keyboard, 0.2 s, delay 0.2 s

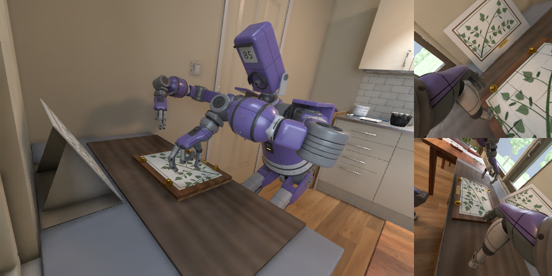R -201 253 975, 1 100 0, 20 0 -98, 96, tips 15 -11 123, 24 105 124, 6 105 125, -10 40 66. L -37 282 584, 0 100 0, 88 0 47, 59, tips 15 -10 124, 24 -84 126, 6 -84 125, -10 -40 66. Base. Camera 383, 3 30 95, 99 -11 0

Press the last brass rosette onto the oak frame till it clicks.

L> d38 r6 s29
